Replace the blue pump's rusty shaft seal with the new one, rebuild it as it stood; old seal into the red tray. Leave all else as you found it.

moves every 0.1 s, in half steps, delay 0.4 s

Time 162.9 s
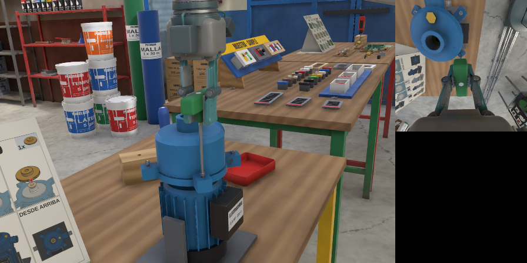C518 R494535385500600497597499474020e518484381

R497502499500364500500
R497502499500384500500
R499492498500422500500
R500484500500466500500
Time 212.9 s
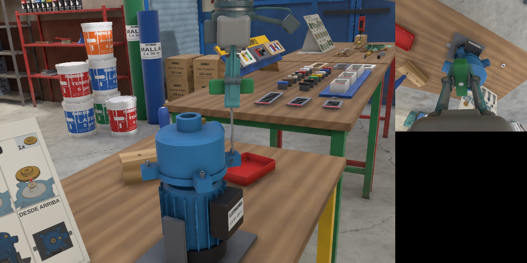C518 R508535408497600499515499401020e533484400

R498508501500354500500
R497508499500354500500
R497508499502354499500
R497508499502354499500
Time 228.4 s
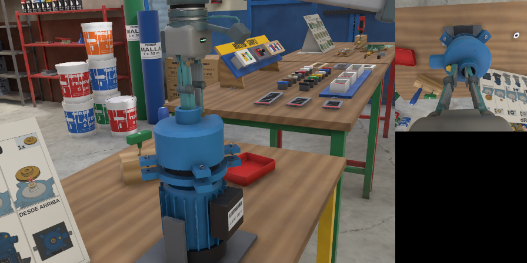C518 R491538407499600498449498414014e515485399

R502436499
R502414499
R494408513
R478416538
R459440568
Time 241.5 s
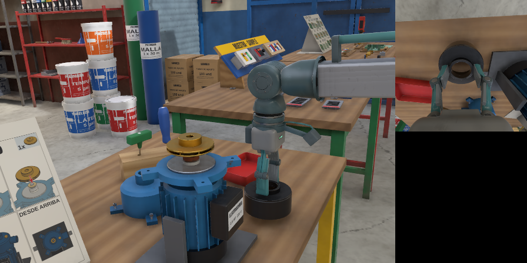C518 R529592436500600500449500414053e551533423

hold
hold
hold
hold
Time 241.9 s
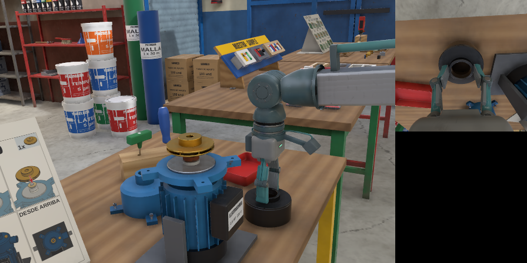C518 R529595436500600500449500414053e550536423

hold
hold
hold
R500478500
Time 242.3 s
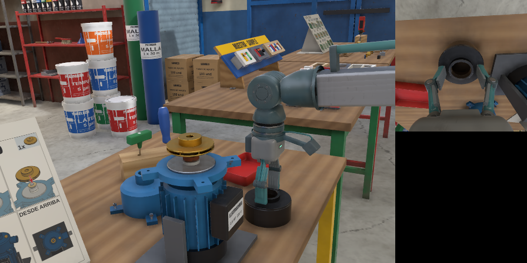C518 R529596436500600500449500414066e550536423

R499452498500504500503
R494420494500528500500
R487400489500556500507
R477386481499588498500
R469382474499612498504
R461380470500626500500
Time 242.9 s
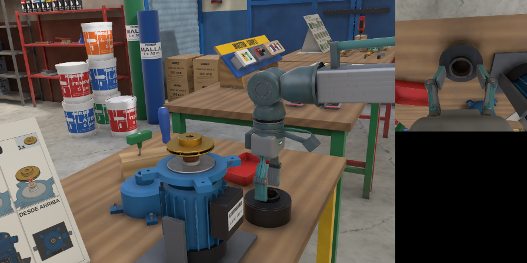C518 R529591436500600500448500415067e550530423

R456382465500630500505
R452384461500632500500
R447390457500632500505
R438402450500632500500
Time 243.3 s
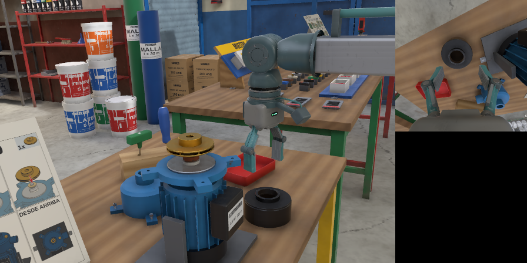C518 R525572433500600500412500452077e546513419

R430418441500632500505
R419442434498632501500
R411466427498630501504
R406484423498628501500
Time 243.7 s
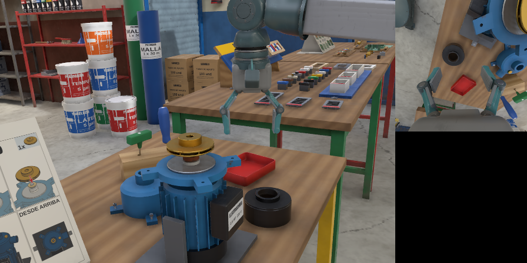C518 R517552426500600500404500527086e538497413

R409496424500620500500
R423500436500600500500
R441502451500576500500
R465500472498546501500
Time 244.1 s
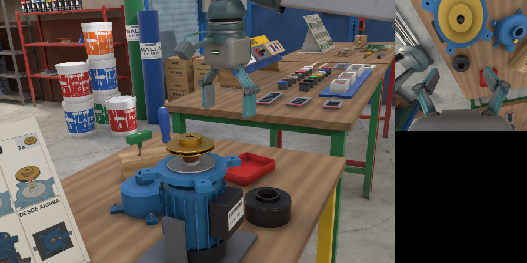C518 R503543415500600500450500586094e524490404

R483500487
R495500496500508500500
R499500498500502500500
hold
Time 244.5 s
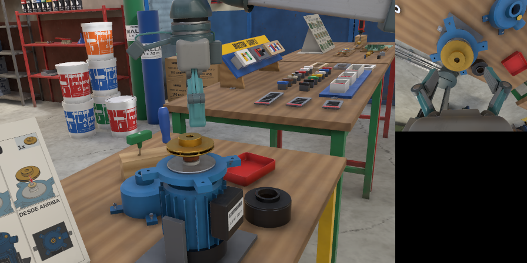C518 R491543404500600500503500600094e513490396

hold
R500520500
R500538500
R500554500
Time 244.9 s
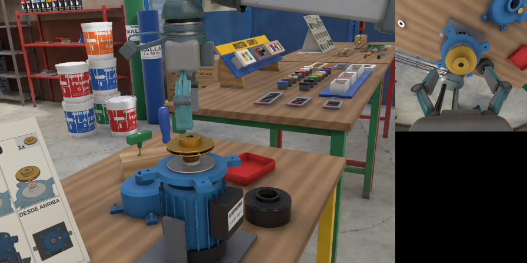C518 R489543403500600500510500600094e513490396

R500556500
R500550500
R500538500
R500524500
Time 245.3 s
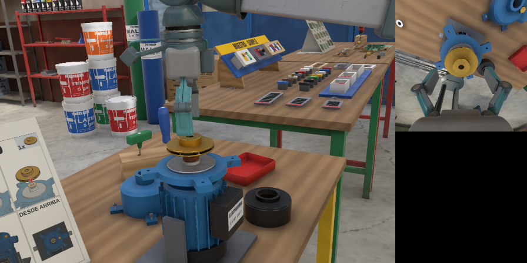C518 R489548403500600500509500600094e513494396

hold
hold
R500500500500500500460
R500500500500500500460
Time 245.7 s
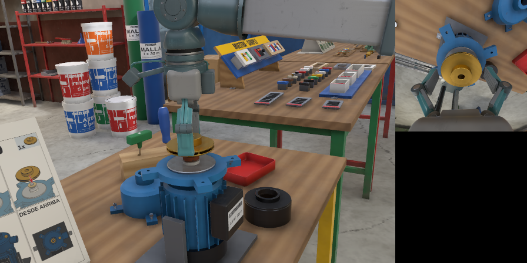C518 R489555403500600500509500600094e513501396

R500500500500500500460
R500500500500500500460
R500500500500500500460
R500500500500500500490
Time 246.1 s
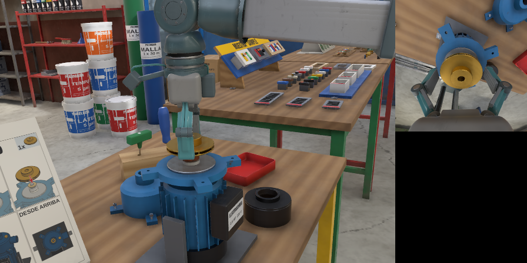C518 R489555403500600500509500600092e513501396

R500500500500500500490
R500500500500500500490
hold
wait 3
R500500500500466500500
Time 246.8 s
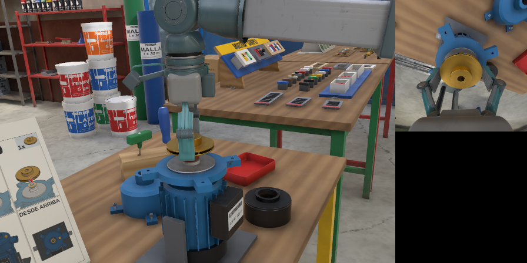C518 R489555403500600500509500600083e513501396

R500500500500430500500
R500500500500392500500
R500500500500368500500
R500500500500356500500
R500500500500352500500
R500500500500352500500
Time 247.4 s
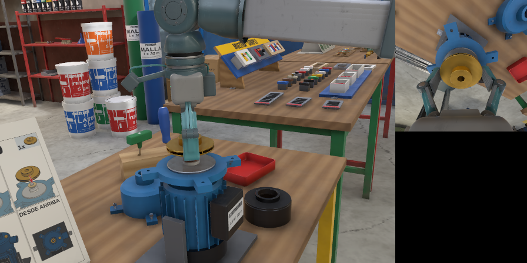C518 R489555403500600500478500597083e513501396

R500500500500352500500
R500500500500352500500
R500500500500352500500
R500500500500352500500
